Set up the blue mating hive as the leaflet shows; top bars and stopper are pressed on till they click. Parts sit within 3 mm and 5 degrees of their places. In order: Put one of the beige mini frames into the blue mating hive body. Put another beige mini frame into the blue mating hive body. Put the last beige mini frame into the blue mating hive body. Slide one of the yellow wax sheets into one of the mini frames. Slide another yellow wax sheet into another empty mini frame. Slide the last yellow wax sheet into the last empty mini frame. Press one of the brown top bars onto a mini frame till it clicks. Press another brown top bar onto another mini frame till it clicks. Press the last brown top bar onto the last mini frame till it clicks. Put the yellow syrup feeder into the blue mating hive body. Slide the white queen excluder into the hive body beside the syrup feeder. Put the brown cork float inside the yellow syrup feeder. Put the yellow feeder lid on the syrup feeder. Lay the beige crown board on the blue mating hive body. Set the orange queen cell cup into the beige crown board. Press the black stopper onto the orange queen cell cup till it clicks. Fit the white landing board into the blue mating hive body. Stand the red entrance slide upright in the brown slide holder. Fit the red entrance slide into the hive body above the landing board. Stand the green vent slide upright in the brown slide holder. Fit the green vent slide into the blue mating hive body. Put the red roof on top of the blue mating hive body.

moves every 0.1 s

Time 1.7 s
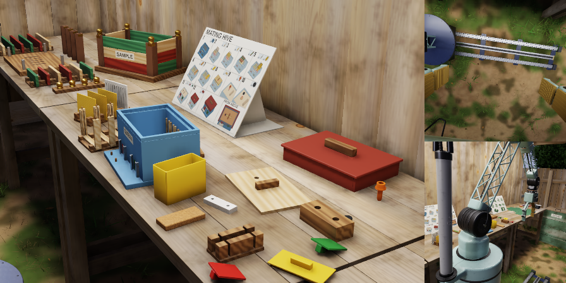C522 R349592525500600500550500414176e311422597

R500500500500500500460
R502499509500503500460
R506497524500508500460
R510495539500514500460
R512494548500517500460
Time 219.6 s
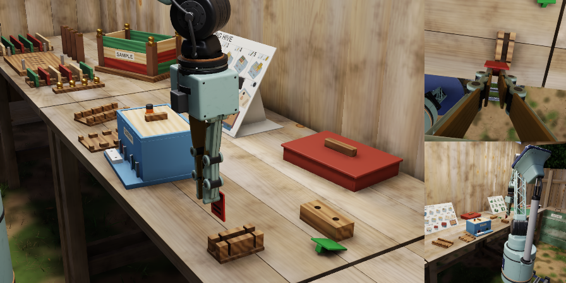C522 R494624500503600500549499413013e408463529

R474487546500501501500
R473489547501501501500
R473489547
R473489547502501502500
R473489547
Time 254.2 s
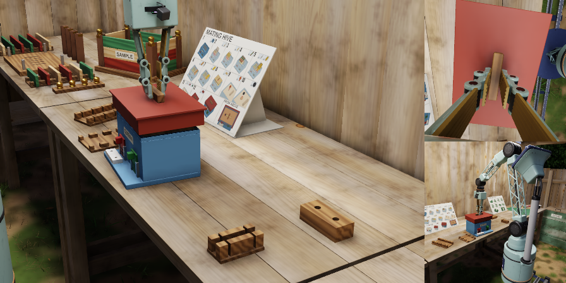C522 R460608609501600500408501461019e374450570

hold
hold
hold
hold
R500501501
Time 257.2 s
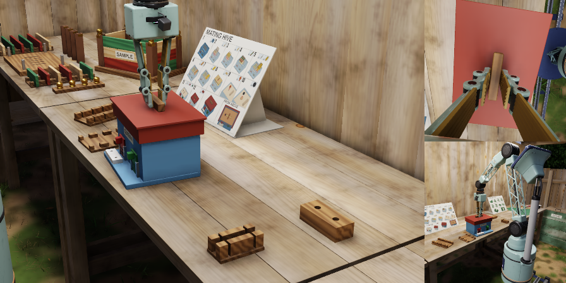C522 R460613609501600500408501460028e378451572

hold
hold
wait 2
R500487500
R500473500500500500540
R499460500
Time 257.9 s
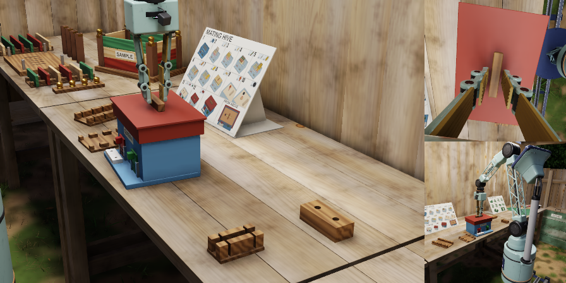C522 R460610610501600500408501461030e375450570

R500457500
R500455500
R500457500
R501466501
R501476500
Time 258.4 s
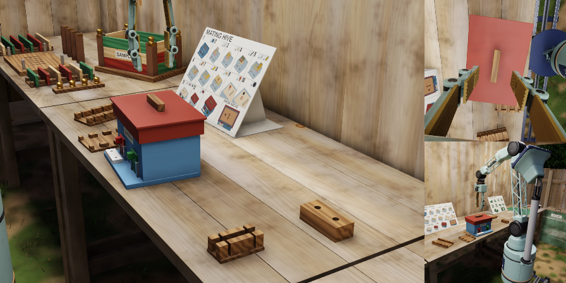C522 R460588609501600500408501461069e364448565

R501488500
R500495500
hold
hold
hold
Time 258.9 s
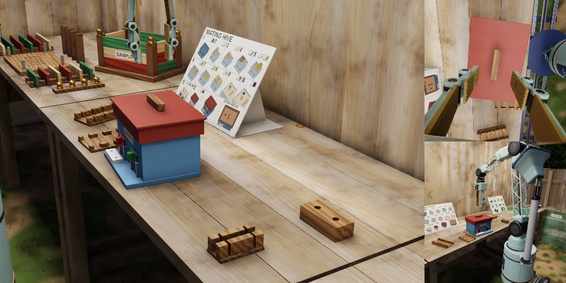C522 R460583609501600500408501461070e363447564

hold
hold
hold
hold
hold
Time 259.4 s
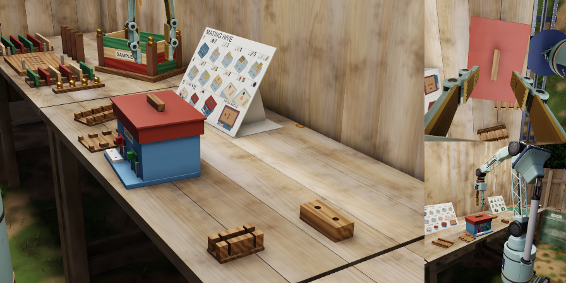C522 R460583609501600500408501461069e363447564

hold
hold
hold
hold
hold
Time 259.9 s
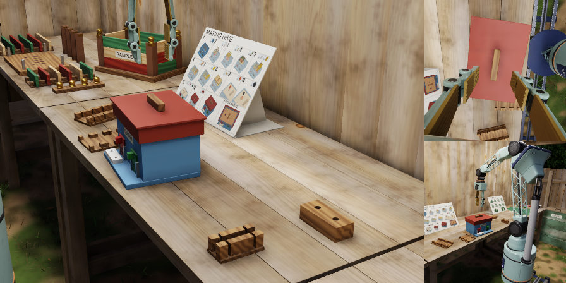C522 R460583609501600500408501461069e363447564

done
